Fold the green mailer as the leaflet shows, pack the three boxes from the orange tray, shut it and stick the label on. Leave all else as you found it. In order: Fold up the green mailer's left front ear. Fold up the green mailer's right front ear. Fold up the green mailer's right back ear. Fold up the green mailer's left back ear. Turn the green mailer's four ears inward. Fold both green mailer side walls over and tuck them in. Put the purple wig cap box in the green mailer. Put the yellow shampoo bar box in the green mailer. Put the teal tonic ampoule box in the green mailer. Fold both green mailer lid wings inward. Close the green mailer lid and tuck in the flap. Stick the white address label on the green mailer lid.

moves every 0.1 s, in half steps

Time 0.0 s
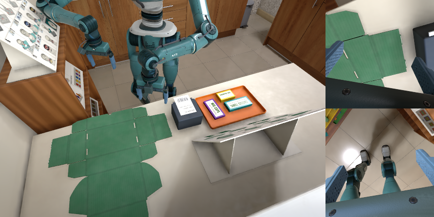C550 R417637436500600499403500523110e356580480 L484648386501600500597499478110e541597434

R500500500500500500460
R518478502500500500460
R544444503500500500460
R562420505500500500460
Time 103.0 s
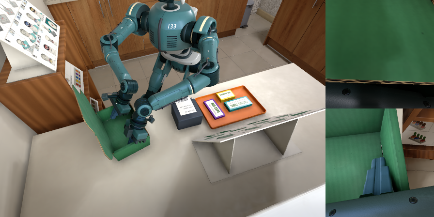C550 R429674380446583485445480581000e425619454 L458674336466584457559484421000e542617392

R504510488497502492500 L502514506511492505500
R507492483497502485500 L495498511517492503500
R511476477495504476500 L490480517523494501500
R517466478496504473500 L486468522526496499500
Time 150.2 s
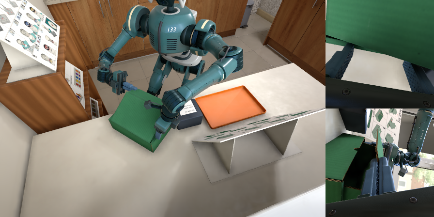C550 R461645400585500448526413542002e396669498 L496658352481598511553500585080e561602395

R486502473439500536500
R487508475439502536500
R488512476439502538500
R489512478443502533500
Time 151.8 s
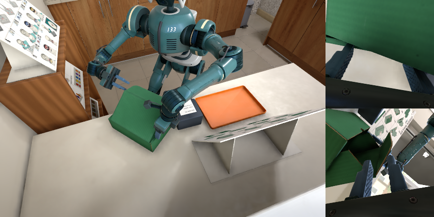C550 R450641405584515448551445566029e392665501 L495658352481598511553500585080e561602395

R481454511505494570500
R482454506508496573500
R483456500509494572500
R485458496511492571500
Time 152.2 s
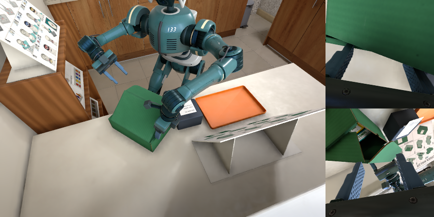C550 R446631406566559454570474567052e385640493 L495658352481598511553500585080e561602395

R487466489514484568500
R488470479517478566500
R490474473522476563500
R491474470525474563500
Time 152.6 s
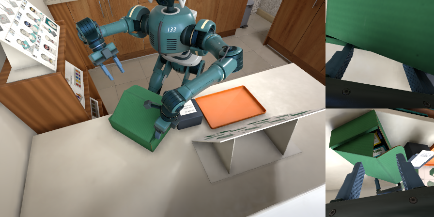C550 R444624402535589473566497576052e393616477 L495658352481598511553500585080e561602395

R491474470525474563500e594394436
R490474473522476558500e595394455
R492484481514484537500e564434476
hold
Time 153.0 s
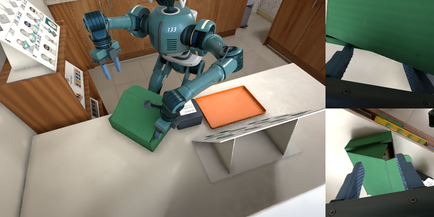C550 R442619398505599489553507584052e411597466 L495658352481597511553501585080e561602395

hold
hold
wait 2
R501502494
R503504493
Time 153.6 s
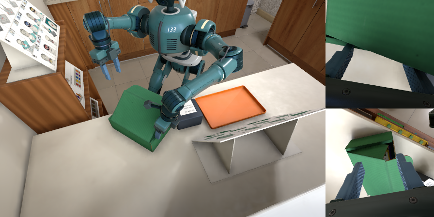C550 R442620398506599488553507584052e411597466 L495658352481598511553500585080e561602395

hold
hold
hold
R514526510493502515500e486490515
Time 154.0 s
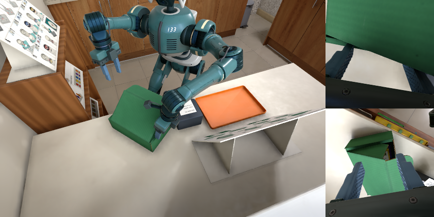C550 R443620398504599488553508584052e412597466 L495658352481598511553500585080e561602395

R531550520485502528500e478488521
R550552511485502528500e501494502
R562538490489502520500e531496481
R570520470e556494468
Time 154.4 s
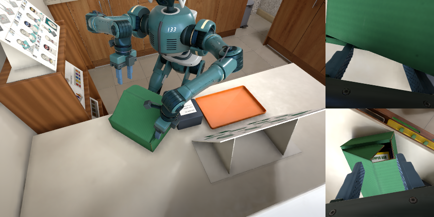C550 R454630399487597478551525582052e412595466 L495658352481598511553500585080e561602395

R569512459500500503500
R556526455
R540542457498498501500
R518546467491500504500
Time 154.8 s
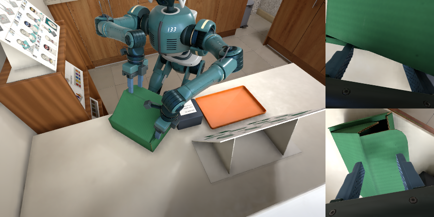C550 R465636390485596477551527582052e425596459 L495658352481597511553500585080e561602395

R502538482483500510500
R494526487476500515500
R492516489471500518500
R494512487469500519500
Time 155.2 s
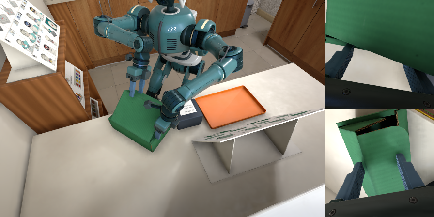C550 R464640388475588460547548575052e423597460 L495658352481598511553501585080e561602395

R491512484469500519500
R488516479469500519500
R485520476471500518500
R488528479476500515500
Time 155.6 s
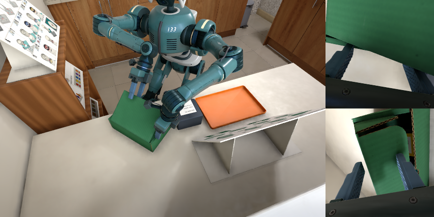C550 R462643385464573442539568562052e422596461 L495658352481598511553500585080e561602395

R494536487484500512500
R498540497
R502540503
R501528502
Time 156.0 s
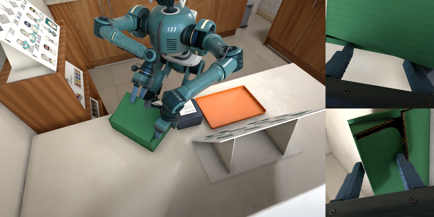C550 R462650385462568438536573558053e422599460 L496658352481598511553500585080e561602395

R499514498
hold
hold
R501506502513502494507
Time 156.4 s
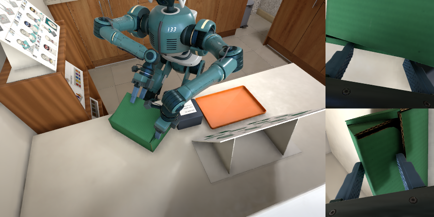C550 R462651385462569438536573558054e422599460 L496658352481598511553500585080e561602395

R506508508524500485500
R507508510529500482500
R508510511529500482500
R511514512529500482500
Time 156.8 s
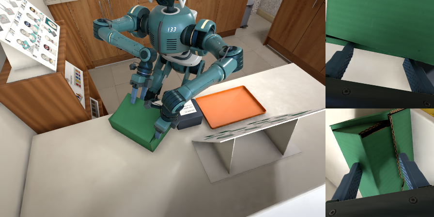C550 R464652388471584453544555571060e421601459 L496658352481598511553500585080e561602395

R510518510527500483500
R506530508521500488500
R505538507511500495500
R502544503
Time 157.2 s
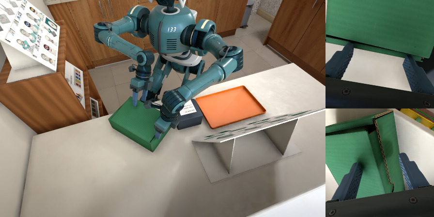C550 R465657390478590463548543577060e421604458 L496658352481598511553500585080e561602395

R503540500
R502526499502500499500
R500512497
hold
hold
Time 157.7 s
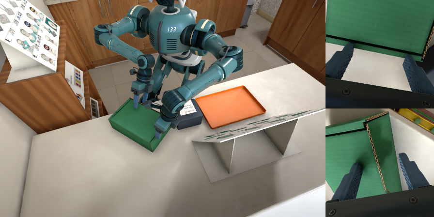C550 R465661390478590463548543577060e420607458 L496658352481598511553500585080e561602395

R509470506499496498466 L508500497499500496460
R519438516495488496500 L509474499500500497460
R531436520487476492500 L504450502500500503460
R538458519480466489500 L496436508502500506460
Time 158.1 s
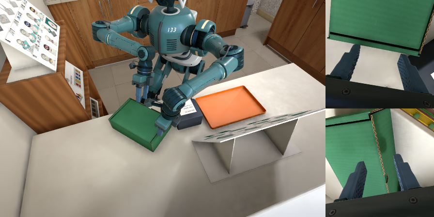C550 R469652392484589457542545579040e418602461 L497653352481597512553500585056e562600396

R542478517477460489500 L488442514505500511460e503476508
R543486519476458487500 L484450519508500514460
R547490521474454487500 L489468513506498508461
R549494521472452485500 L496488505502498503500
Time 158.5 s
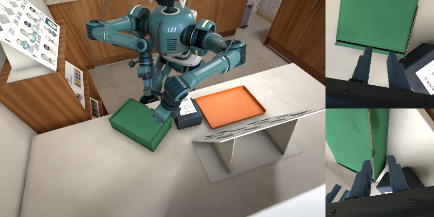C550 R479648397508580440521557579026e408604465 L494643355474595516553500585020e563597397

R552496525472452485500
R551496527472452485500
R551494527472450485500
R551494527471450484500
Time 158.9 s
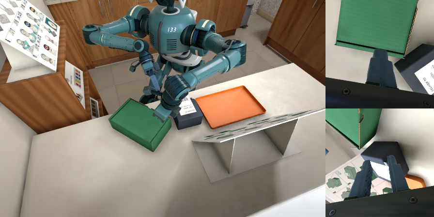C550 R490647402539564434500572569026e400613470 L494642355473595516552500585000e563597397

R554496528471450484500
R556502524472452485500e487540509
R564524504479464491500e512538486 Le501500502
R567540487485474493500
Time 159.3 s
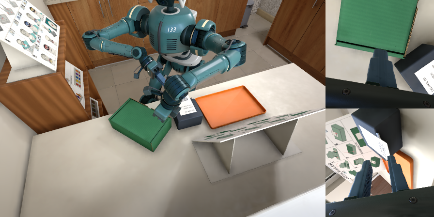C550 R502648406565547440487585552026e398622471 L494642355474595516552500585000e563597397

R546532485492486496500
R515512494
hold
hold
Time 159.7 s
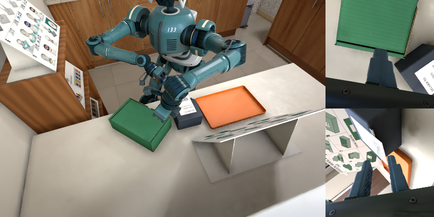C550 R508652405570543443485587548026e402626468 L494642355473595516552500585000e563597397

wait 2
R498498501
hold
R498498501
hold
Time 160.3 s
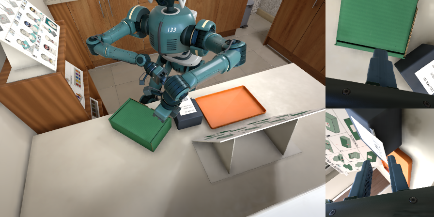C550 R508652405570543443485587548026e401626468 L494642355474595516552500585000e563597397

hold
hold
R511508492
R521514485
R527518483
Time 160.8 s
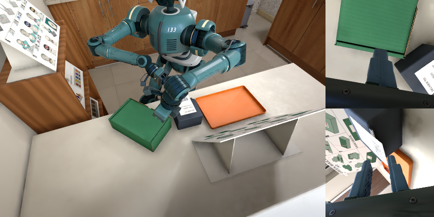C550 R510653403570543443485587548026e404627466 L494642355474595516552500585000e563597397

R527518483
R527518483
R523516484
R515510490
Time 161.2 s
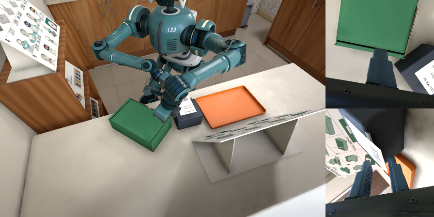C550 R515657399570543443485587548026e409631463 L494642355474595516552500585000e563597397

hold
hold
hold
R499496498500502500474
R499492498
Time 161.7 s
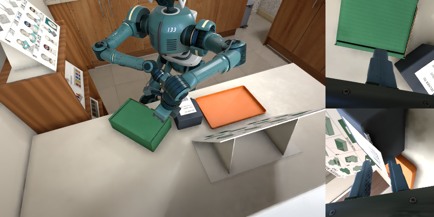C550 R516657399569543443486587548024e410631462 L494642355474595516552500585000e563597397

R502490499
R502490499
hold
hold
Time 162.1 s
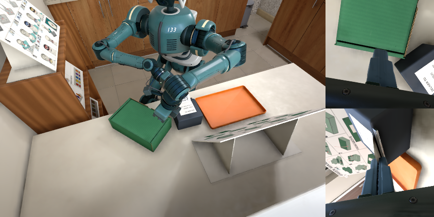C550 R516654398569543442486587547000e410630462 L494642355473595516552500585000e563597397

hold
R496462505e497458500
R490416507e491422504 Le499502498
R475396503502506499500e484418512
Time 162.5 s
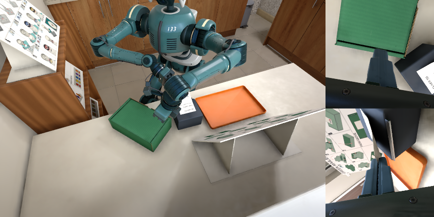C550 R515646399569543442486587547000e409622462 L494642355473595516552500585000e563596397

R459412490503516500500
R432446467501532502500 L499498498
R410482449500546500500
R397502438500552500500
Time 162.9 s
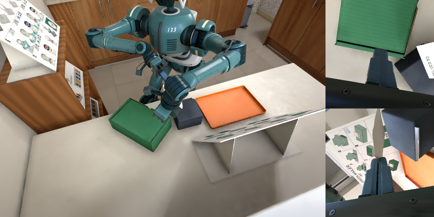C550 R502634393555544429496586550000e405615466 L494642355473595516552500585000e563597397

R396504439500552500500
R394506440500552500500
R392506442500554500500e495502503
R393506443498552501500
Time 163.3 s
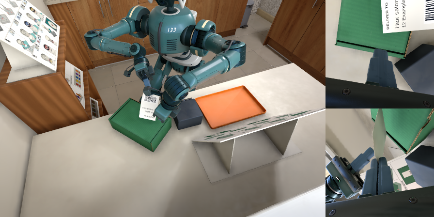C550 R479635380524544413516586548000e402618468 L494642355474595516552500585000e563597397

R401504447500550503500
R438504468501532502500
R477500489
hold
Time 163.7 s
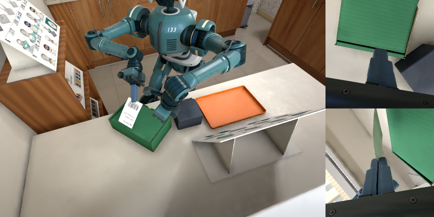C550 R465635373503544410526586543000e403618467 L494643355474595516552500585000e563597397

hold
R503500500
hold
R504500502
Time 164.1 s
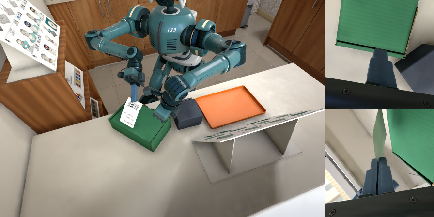C550 R465635373503544410526586543000e403618467 L494643355474595516552500585000e563597397

R506500501
hold
hold
hold
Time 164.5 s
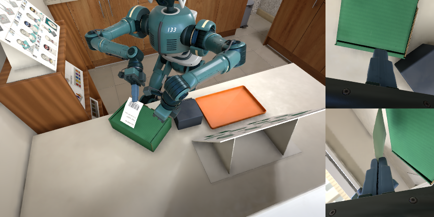C550 R466635373503544410526586543000e404618467 L494643355474595516552500585000e563597397

R500512503 L473502504498500497500
R499526506499498498500 L449504507498500494500
R501530509 L435506509497500492500
R506528513500498500500 L436508511495500493500
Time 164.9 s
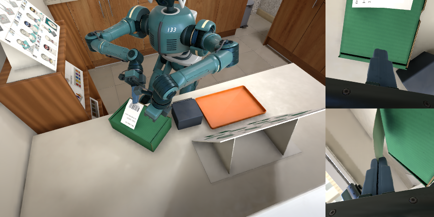C550 R466639374504543410527586543000e403621467 L485643356477596515552500585000e554596397

R509526516 L439506511495500493500
R506524515 L438504510497498495500
R508526514 L437506508497498495500
R508528511 L438508510495500493500
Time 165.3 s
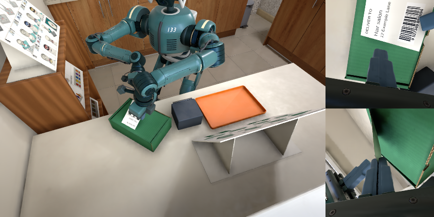C550 R468645377504543410526587543000e402624468 L472644358481598512552500586000e541596397

R507528510 L443516509495500493500
R504528509 L450526509497500495500
R502530506 L469544505
R502528503 L488554501
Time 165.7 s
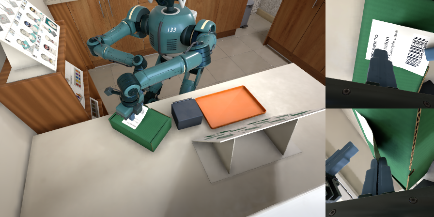C550 R468651379504543410526587543000e402628468 L461650360485598509552500585000e531599399

R504518502 L499546498e502510496
L500528500e500504497
L498518501
R500500500 L502518499
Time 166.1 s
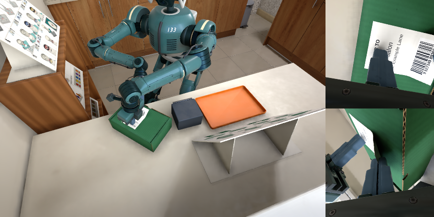C550 R469653380504543410526587543000e402629468 L461657360485598509552500585000e531601398

L502514499
hold
hold
R500498500500500500512
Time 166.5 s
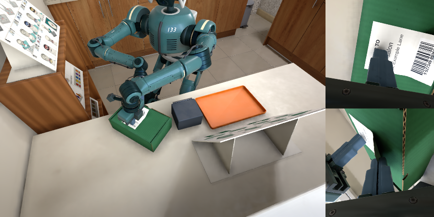C550 R469653380504543410526587543001e402629468 L461657360484598509552500586000e531601398

R500492507
R498480543504502499500
R496464581510504500500e471462521
R486454591520508501500
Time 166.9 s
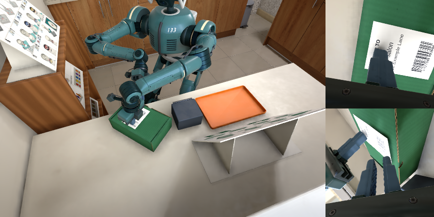C550 R468648391502548412527584546012e399626470 L461657360484598509552500586000e531602398

R477450582532514500500
R450456557544520500500
R422468536554522501500
R406474523557524501500
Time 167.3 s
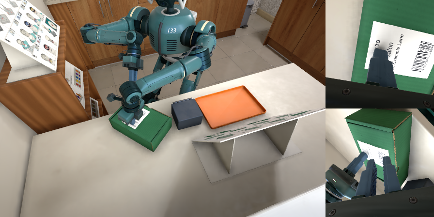C550 R456639402491574433535565567012e396613474 L461657360484598509552500586000e531602398

R405474521557524501500
R406472520557524501500
R413474520553522499500
R445484512534514500500
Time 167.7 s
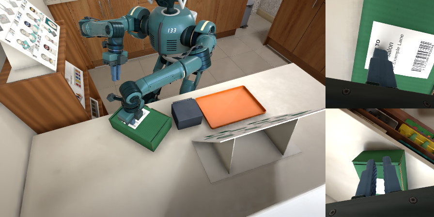C550 R437634407483593468548536580012e397606476 L461657360484598509552500586000e531602398

R481494504513506501500
R499500498
hold
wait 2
R498504497
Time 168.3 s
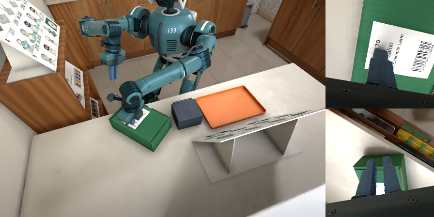C550 R436633407482594471548534581012e397605476 L461657360484598509552500586000e531602398

hold
R498502497
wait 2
R500502497
L502504499
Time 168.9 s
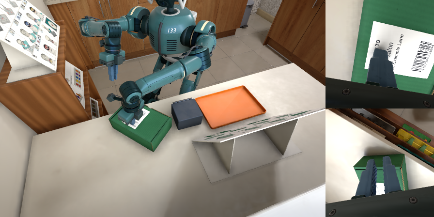C550 R436634407482594471548534580012e397605476 L461657360484598509552500586000e531602398

L502488499
L510478515499500498500
L525480541
L529500548
